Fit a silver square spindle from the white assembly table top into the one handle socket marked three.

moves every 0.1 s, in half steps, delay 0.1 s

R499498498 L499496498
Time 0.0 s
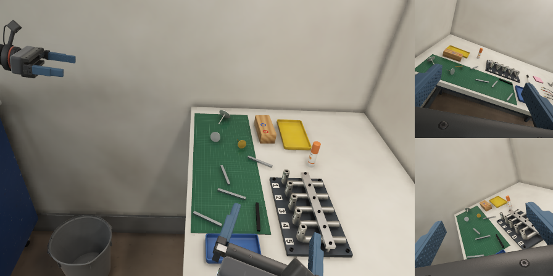C536 R529597334530507595594513469110e509662176 L409603470599513505507488401110e233595430

L503500495501502502500
L511506488501504504491
R497496497 L529516476500510510500
L549524465501516517483
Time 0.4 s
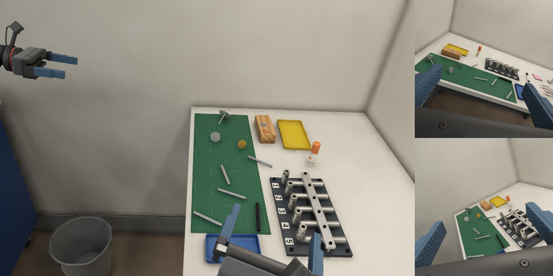C536 R529597334530507595594513469110e509661176 L412605468599517501503488401110e236593432

L567534453503520523500
L581542444504524527474
R500498497 L586546441504522530500e608430547
L587546439505520532491
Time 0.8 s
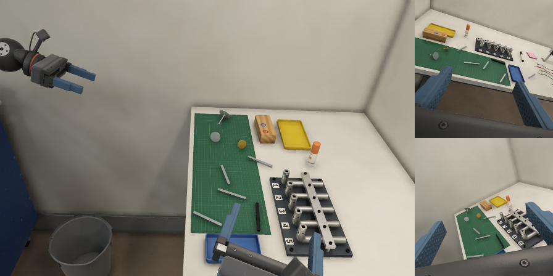C536 R529597334530507595594513469110e510661176 L428614458593535487490489401084e253582441

L589544438508520532500
L587544439510518531492
L587544442508516529500
R496496498 L585544443508514529491e646424515
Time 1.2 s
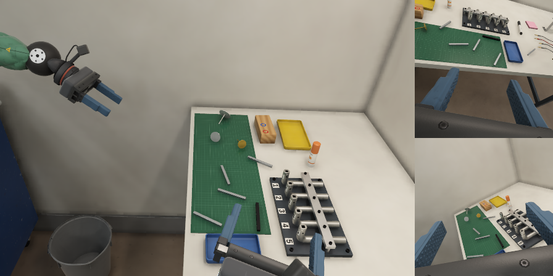C536 R529597334530507595594513469110e509662176 L447624445580555478479492403067e279566447

L587544442511514530500
R496496498 L584544442513512528491
L587546442511512530500
L584544447511512530491
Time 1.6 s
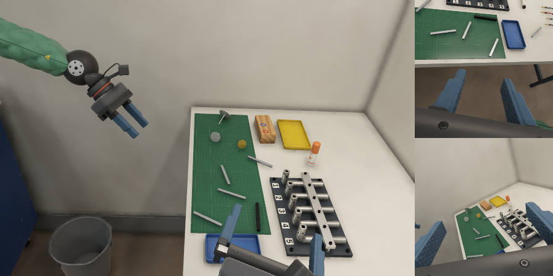C536 R529597334530507595594513469110e509662176 L466634433564572476471494405049e311551447

L585544443513512528500e669458471
L584544445516510529493
L584544445516510529500
L582546446516510529500
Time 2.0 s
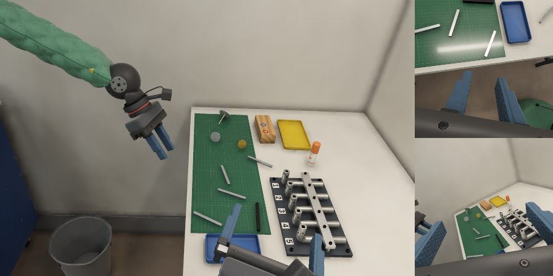C536 R529597334530507595594513469110e510661176 L485644422546586479464496407033e344542439

L582550449517510530500
L582550449517510530500
L581550450518510532500e666522425
L579552451520510530497e667530413
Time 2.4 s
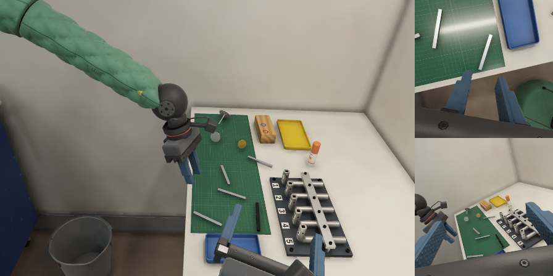C536 R529597334530507595594513469110e510661176 L503656411523596487458497409033e377543426

L570546456518510529500e646540417
L561544458517510527500e624566437
L546532471515506521500e591574462
R494496502 L527524483511504514500e560564479
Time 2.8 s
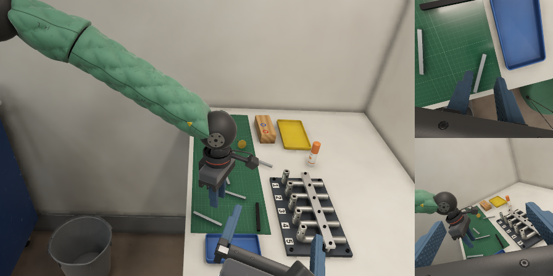C536 R529597333530507595594513469110e510661176 L516665403503600497452499412030e400552413

L512510493e541544487
hold
L497496500500500500500
hold
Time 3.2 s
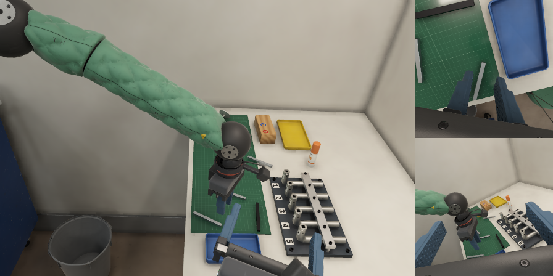C536 R529597334530507595594513469110e510661176 L518667402500600500451500413030e404555412

hold
L494504502
R497496500 L488512504e504532512
L479526509e497548528
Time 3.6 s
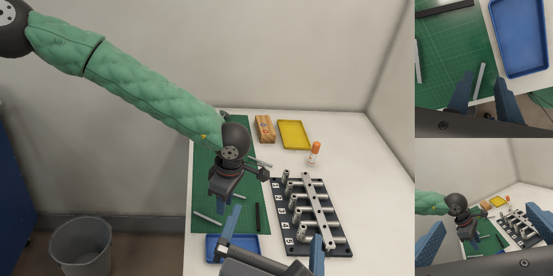C536 R529597334530507595594513469110e510661176 L518668403500600500451500413030e403557413

L470544514e494552531
L465552518e496544524
L467552517e500540518
L473544514
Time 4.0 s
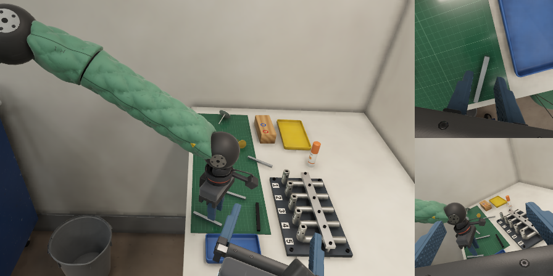C536 R529597334530507595594513469110e510661176 L512679406500600499452500413030e400563419

L478538510
L484526505
L490514503
L494506502
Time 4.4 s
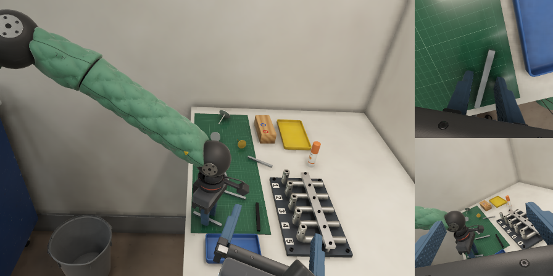C536 R529597334530507595594513469110e510661176 L508686408500600499451500413030e399566421

L496500501
hold
L497496500502500499470
hold
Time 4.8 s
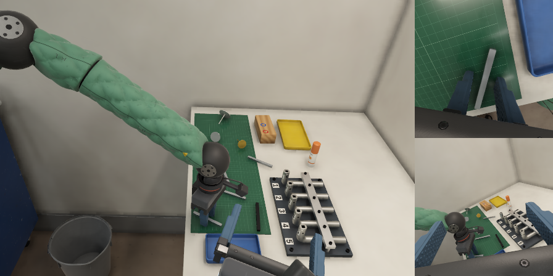C536 R529597334530507595594513469110e510661176 L508686408500600500451500413024e399566421

hold
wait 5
L496494498
L494492499
hold
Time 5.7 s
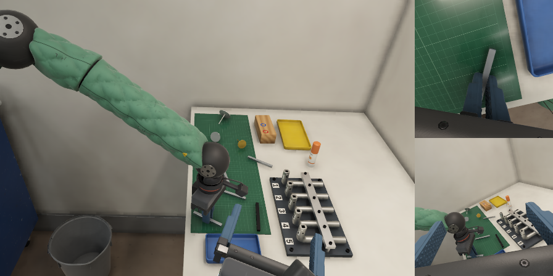C536 R529597334530507595594513469110e510661176 L508686408500600500451500413007e398566421

hold
hold
L500484497
L503470497497500497500
L510450497494500489500
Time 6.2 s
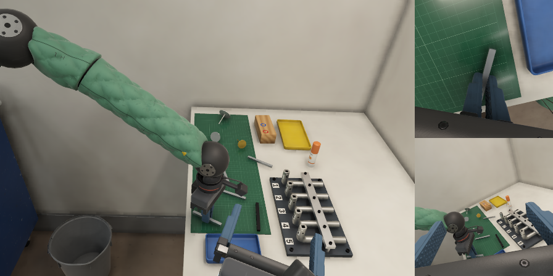C536 R529597334530507595594513469110e510661176 L508684408501600500451500413007e398564421

R494496499 L519438495489500480500
L528434493486500473500
L534442491482498468500e470518530
L541450490481496467500e474528529
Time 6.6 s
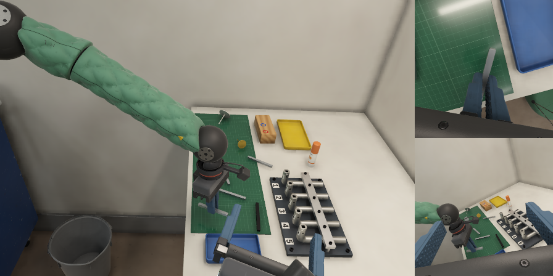C536 R529597334530507595594513469110e510661176 L513672407515599492452500412007e390563427

L546452491481496464500e478540530
L549456491481496464500e481544528
L552458491481494464500e489550524
L555462491482492465500
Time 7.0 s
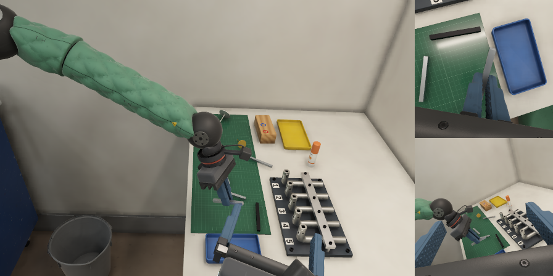C536 R529597334530507595594513469110e510661176 L524663405539590480454500411007e384568433

L556464490484492464500
L556468493485490463500
L555470494485490463500
L555474494485488463500
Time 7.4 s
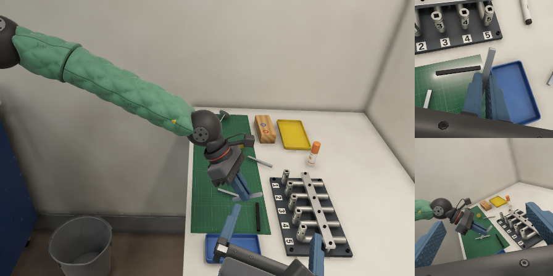C536 R529597334530507595594513469110e510661176 L536657404561575474460500408007e382576436

L553478496487488464500
L552480494487486464500
L549482496488484463500
L544486497489484465500
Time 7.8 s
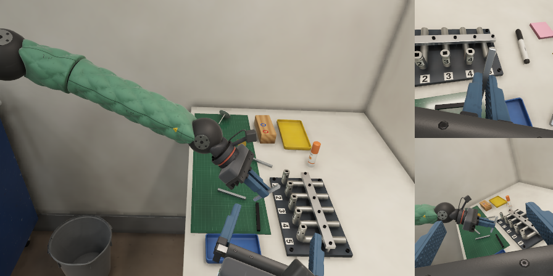C536 R529597334530507595594513469110e510661176 L547653403580555474469500405007e385582436

L542486497492484465500
L537490498492482465500e557476456
L534490501492480465500e561476451
L525496505493480467500e556498457
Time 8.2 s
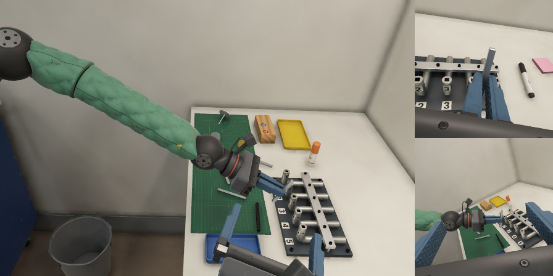C536 R529597334530507595594513469110e510661176 L557651403593531482481500402007e394576428

L521496506496480467500e549522468
L513500507498480468500e531552488
L509500508499480470500e521574501
L505500506500486477500e513566503
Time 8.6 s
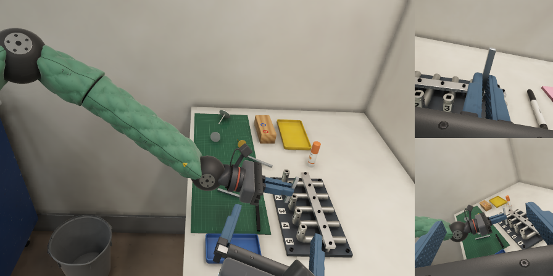C536 R529597334530507595594513469110e510661176 L561651405599509495495500400007e399581426

L501500504500490487500e513544497
hold
L497496497500498497500
hold
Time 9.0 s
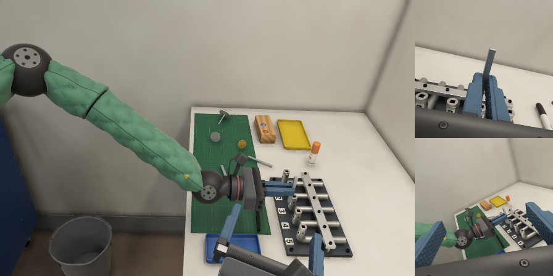C536 R529597334530507595594513469110e510661176 L562652406600500501501500400007e400585426

hold
L502496509
L508498519
L519500533
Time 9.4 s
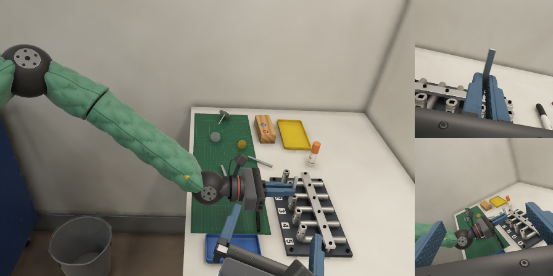C536 R529597334530507595594513469110e510661176 L563652407600500501501500400007e400587426

L525502544e516544492
L523508541e518546490
L513512528e518542490
L503512513
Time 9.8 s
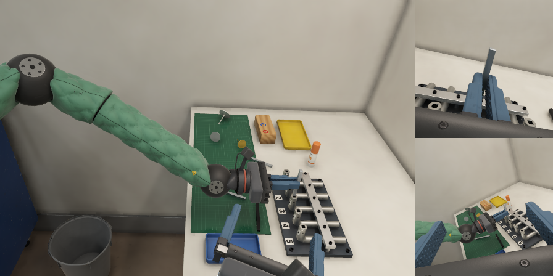C536 R529597334530507595594513469110e510661176 L568654415600500501501500400007e401593426

L498512504
L496510498
L496508498
L497506500
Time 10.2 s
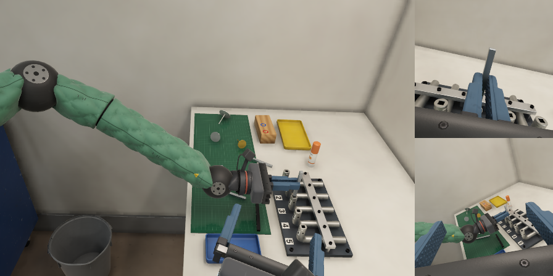C536 R529597334530507595594513469110e510661176 L568657416600500501501500400007e402596426

L497502500
L496500498
hold
hold
hold
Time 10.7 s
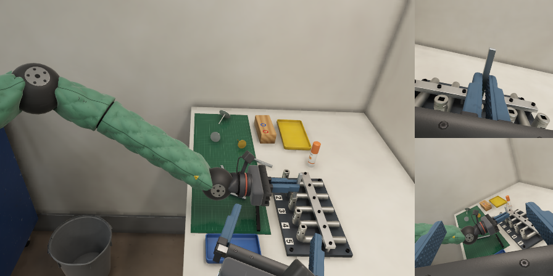C536 R529597334530507595594513469110e510661176 L568658416600500501501500400007e402596425

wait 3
L495498497
L496502498
L496506498
L496508498
L496508498
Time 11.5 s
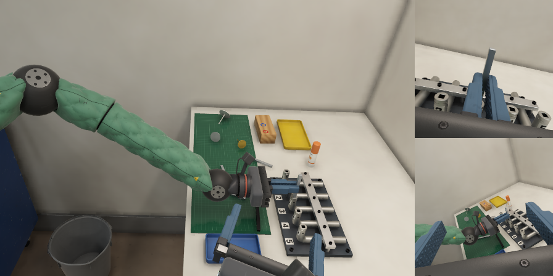C536 R529597334530507595594513469110e510661176 L568660416600500501501500400007e402598425

L496508498
L496506498
L496506498
L496508498
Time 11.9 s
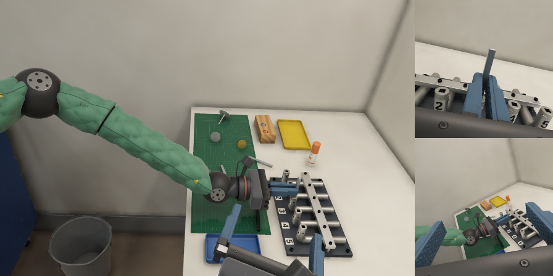C536 R529597334530507595594513469110e510661176 L568662416600500501501500400007e402600425

L496508498e512522490
L496508498e514518489
L496508498
L495506497
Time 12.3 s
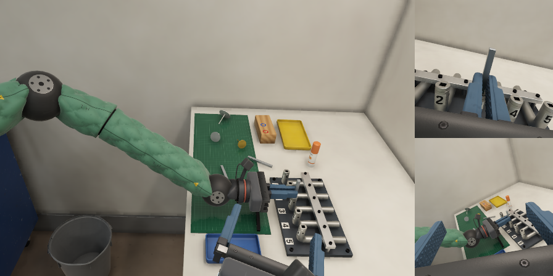C536 R529597334530507595594513469110e510661176 L568665416600500501501500400007e403601425

hold
hold
L496502498498502501510
L496500498498502501509
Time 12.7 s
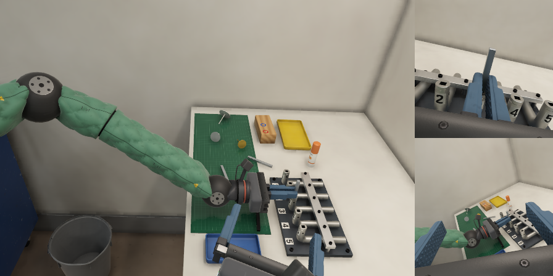C536 R529597334530507595594513469110e510661176 L568664416600499501501500400007e403602425

L496496498500500500517
hold
L496492498500500500500
hold
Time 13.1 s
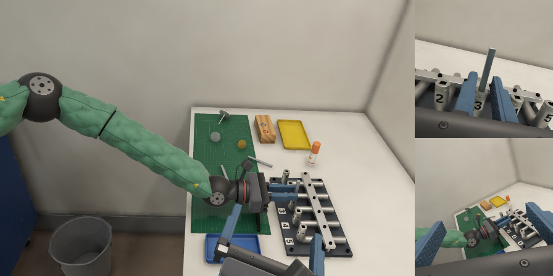C536 R529597334530507595594513469110e510661176 L568665416600499501501500400024e403602425

L493494498500500500503
L486494499
L472492500500500500503
L445486499e475484520
